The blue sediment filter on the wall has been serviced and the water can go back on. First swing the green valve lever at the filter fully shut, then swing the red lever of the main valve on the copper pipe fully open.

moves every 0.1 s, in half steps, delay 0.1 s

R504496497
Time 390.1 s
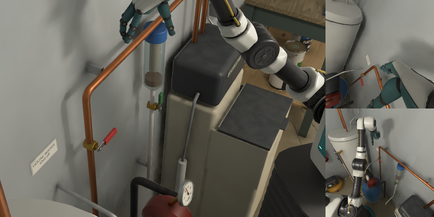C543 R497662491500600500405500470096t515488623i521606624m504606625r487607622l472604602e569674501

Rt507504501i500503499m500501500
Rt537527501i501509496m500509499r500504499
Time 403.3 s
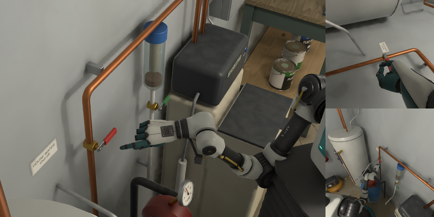C543 R488769499425559530436448443000t533578594i529610621m506541564r490538559l478537555e600802502

R456484517522510513500
R472480513518510513500
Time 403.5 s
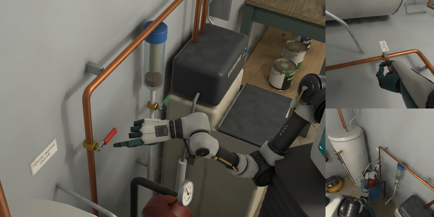C543 R483768501424554536436450441000t533578594i529610621m506541564r490538559l478537555e597801502

R487470506512508514500
R498460502508504515500
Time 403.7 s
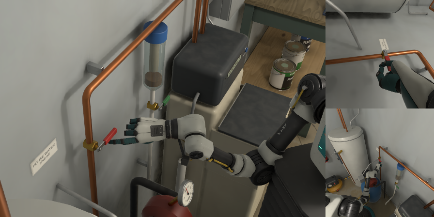C543 R480766503423548542437450441000t533578594i529610621m506541564r490538559l478537555e595800503

R502450500504502515500
R499438496503500518500
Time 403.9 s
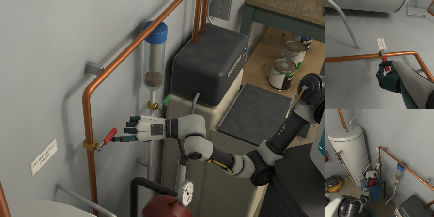C543 R480762503421543544438449440000t533578594i531608622m506541564r490538559l478537555e594800502

R494432489501500518500
R489438480499498516500i497505498
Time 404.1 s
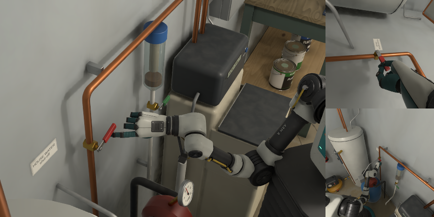C543 R479756502419538544441446439000t533578594i531606623m506541564r490538559l478537555e593799501

R483444470499496516500
R478452463498494514500i497506498
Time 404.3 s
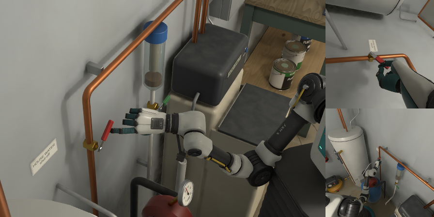C543 R478751500417534544445444439000t533578594i531605623m506541564r490538559l478537555e591797499

R475460459500494512500i497508497
R477472459501494508500i497508497
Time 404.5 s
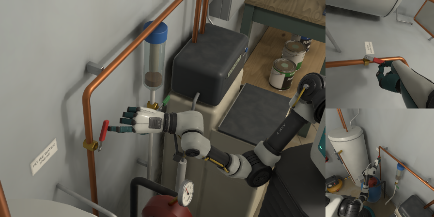C543 R475747497414530542449441437000t533578594i529605623m506541564r490538559l478537555e589795497

R480482461i498509497
R487490468500496502500i500510496
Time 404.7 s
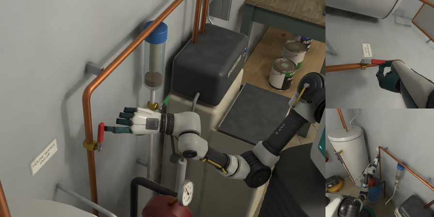C543 R473744494413528541451441436000t533578594i526605623m506541564r490538559l478537555e587793495

R492494477i501510496
R496498485i502511496
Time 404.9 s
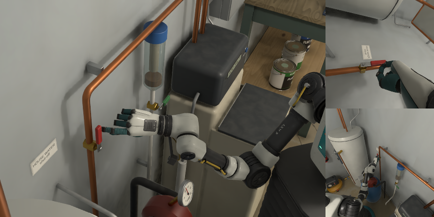C543 R471743491413527540452441436000t533578594i524603623m506541564r490538559l478537555e586792493

Ri503514495
Ri504515495
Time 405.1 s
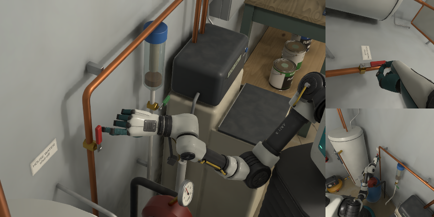C543 R471743491412527540452440436000t533578594i523601624m506541564r490538559l478537555e586792492

Ri505518493
Ri506519493
R504500499499500496500i507521492
R512500514499502494500i508522491
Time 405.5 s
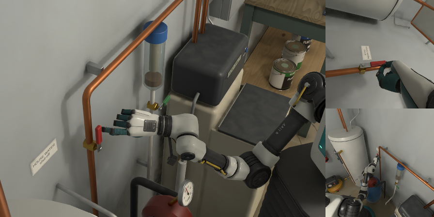C543 R471743491412527540452440436000t533578594i524602624m506541564r490538559l478537555e586792492

R520498525499502492500i508521490
R522496527496500490500i509516491
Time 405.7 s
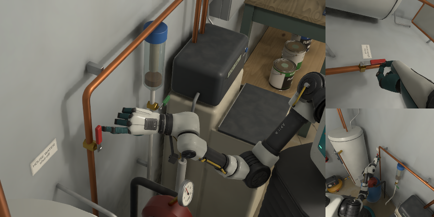C543 R472743493413529541450441436000t533578594i527612621m506541564r490538559l478537555e586792493

R524498521496496488500i507510494
R526500510494492489500i505507495
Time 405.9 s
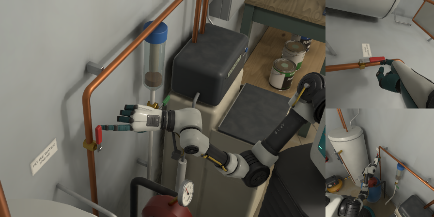C543 R474743496414532540449441437000t533578594i533622615m506541564r490538559l478537555e586793495

R535498501494486489500i499497502
R547496493494482489500i495491505
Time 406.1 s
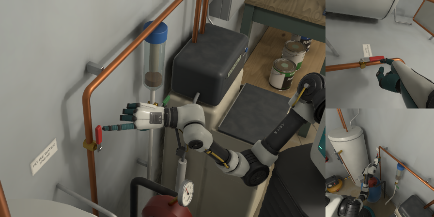C543 R477744496414536537449442437000t533578594i535626613m506541564r490538559l478537555e586793496

R559494487494478491500i494489506
R566494481494476491500i496490505
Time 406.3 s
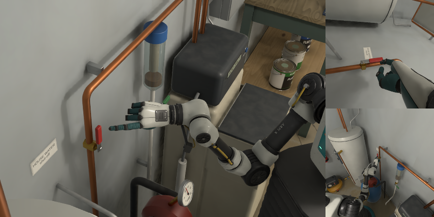C543 R482743496413540530451443434000t533578594i532619617m506541564r490538559l478537555e587794497

R570494481495476493500i498493504
R574494480495476493500i499496502
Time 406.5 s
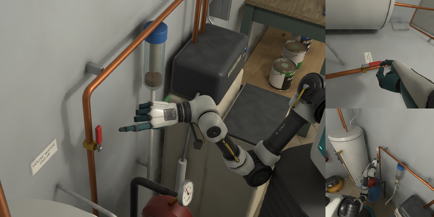C543 R488743494412542522455443431000t533578594i529613620m506541564r490538559l478537555e589796498

R570494483497478492500
R558494485497482494500
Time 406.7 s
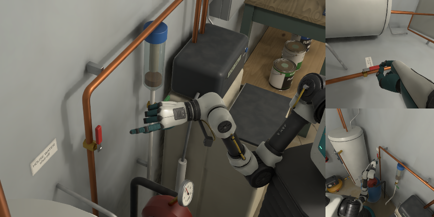C543 R495743492412544515459443429000t533578594i529610621m506541564r490538559l478537555e591797498

R537496488497488496500
R519496493
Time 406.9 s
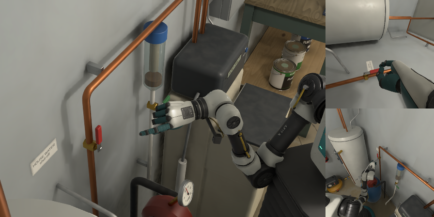C543 R500743490412546509463443427000t533578594i529610621m506541564r490538559l478537555e593798498

hold
hold
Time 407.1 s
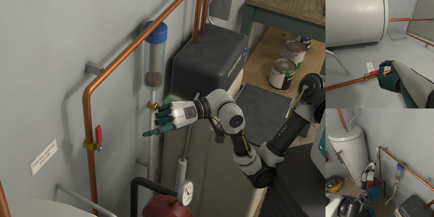C543 R502743490412546508463443427000t533578594i529610621m506541564r490538559l478537555e593798498

hold
hold
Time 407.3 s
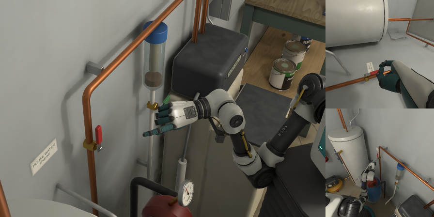C543 R502743490412547508463443427000t533578594i529610621m506541564r490538559l478537555e593798498

hold
hold
